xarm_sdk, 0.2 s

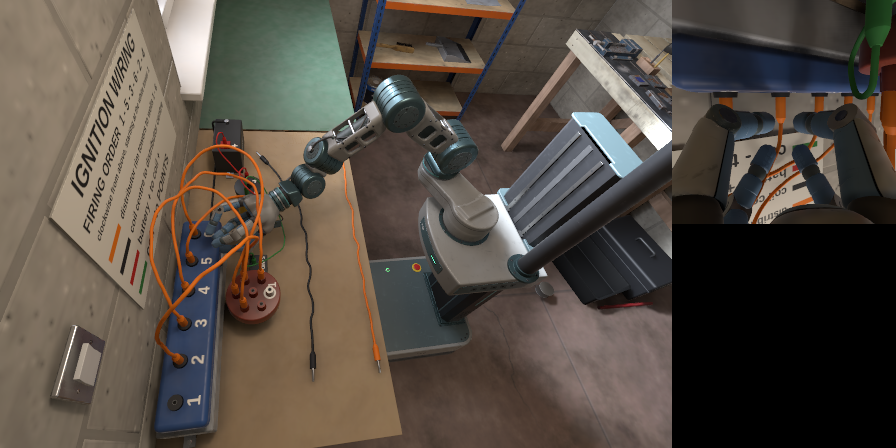R 758 36 979, 86 43 -28, -13 72 68, 34, tips 0 -27 158, 27 0 157, 0 26 157, -26 0 157. Base. Camera 638 479 1715, -20 -53 -83, -98 15 14
arm.set_servo_cartesian([758.4, 35.9, 978.9, 112.6, 42.3, 131.9])
arm.set_gripper_position(181)
arm.move_thumb(0.0, -26.6, 157.9)
arm.move_index(26.8, 0.0, 157.4)
arm.move_middle(0.0, 26.5, 157.5)
arm.move_ring(-26.3, 0.0, 157.2)
base.move(0.0, 0.0, 0.0)

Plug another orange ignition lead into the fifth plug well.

arm.set_servo_cartesian([697.8, 22.0, 980.6, 113.5, 40.3, 132.0])
arm.move_thumb(0.0, -27.3, 157.9)
arm.move_index(26.9, 0.0, 158.0)
arm.move_middle(0.0, 27.0, 157.8)
arm.move_ring(-26.5, 0.0, 157.3)
